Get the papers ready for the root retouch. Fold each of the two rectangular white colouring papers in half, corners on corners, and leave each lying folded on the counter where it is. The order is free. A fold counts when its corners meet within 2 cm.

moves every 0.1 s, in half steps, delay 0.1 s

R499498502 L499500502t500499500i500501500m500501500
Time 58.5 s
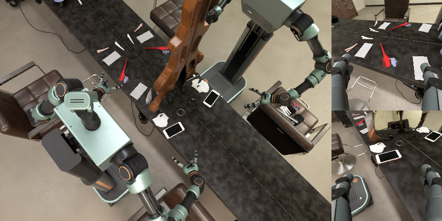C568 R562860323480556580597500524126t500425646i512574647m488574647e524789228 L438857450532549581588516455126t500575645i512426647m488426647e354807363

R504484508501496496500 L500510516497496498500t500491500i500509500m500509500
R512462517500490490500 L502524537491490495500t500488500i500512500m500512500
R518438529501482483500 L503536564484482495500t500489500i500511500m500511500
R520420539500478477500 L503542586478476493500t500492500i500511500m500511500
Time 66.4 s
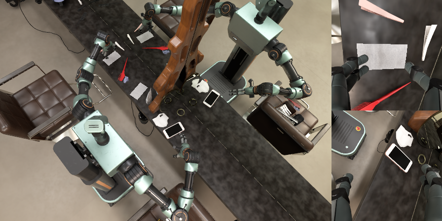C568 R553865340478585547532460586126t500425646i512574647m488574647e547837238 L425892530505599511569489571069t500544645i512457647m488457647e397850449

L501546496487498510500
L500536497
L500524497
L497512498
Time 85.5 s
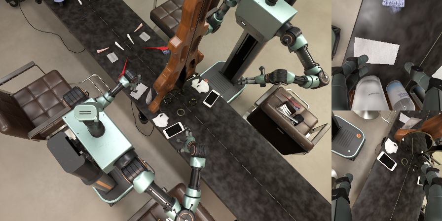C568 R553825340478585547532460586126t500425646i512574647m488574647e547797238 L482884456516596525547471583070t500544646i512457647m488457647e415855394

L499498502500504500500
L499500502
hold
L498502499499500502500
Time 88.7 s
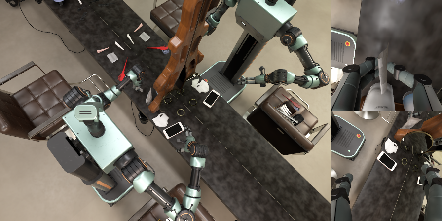C568 R553825340478585547532460586126t500425646i512574647m488574647e547797238 L483893457499600499557501582000t500508643i512491645m488490645e426850405

Lt500498500i500502500m500502500
hold
Li500502500
Lt500499500m500501500
Lt500501501i500500501m500500501
Lm500499501
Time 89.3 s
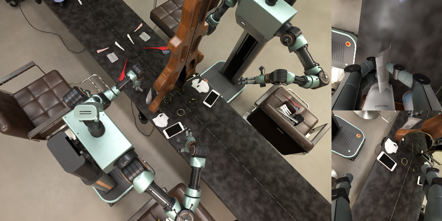C568 R553825340478585547532460586126t500425646i512574647m488574647e547797238 L483892457499600499557501582000t500507643i512492645m488491645e426850405

L499500502t500502501i500499501
hold
Lt500501501
Lt500501501
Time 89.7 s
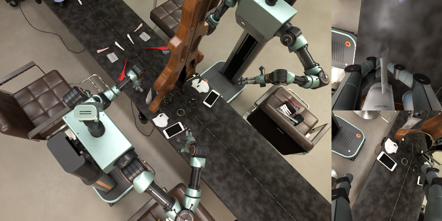C568 R553825340478585547532460586126t500425646i512574647m488574647e547797238 L483893457499600499557501582001t500509644i512491646m488491646e426850405

Lm500499501
hold
hold
hold
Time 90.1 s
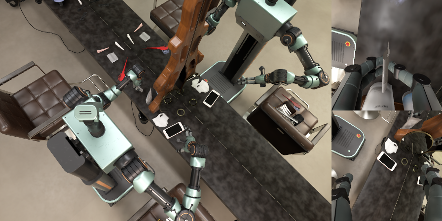C568 R553825340478585547532460586126t500425646i512574647m488574647e547797238 L483892457499600499557501582002t500510645i512491646m488490646e426850405

L507502513509500495500
L516508528517500488500
L519514530524500483500
L514518524529500479500
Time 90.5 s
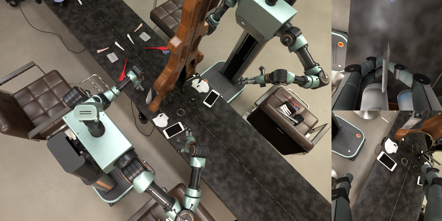C568 R553825340478585547532460586126t500425646i512574647m488574647e547797238 L486894461504600507557492582002t500510645i512491646m488490647e426850405

L505518509533500478500
L497518498534500476500
L487516485534500476500
L481516475533500478500
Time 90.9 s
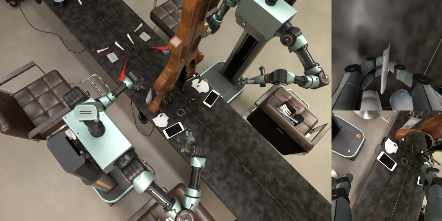C568 R553825340478585547532460586126t500425646i512574647m488574647e547797238 L487898463520594528554465577002t500510645i512491646m488490647e418854396

L478516470529500479500
L476514469525500481500
L483508479516500490500
L492502491
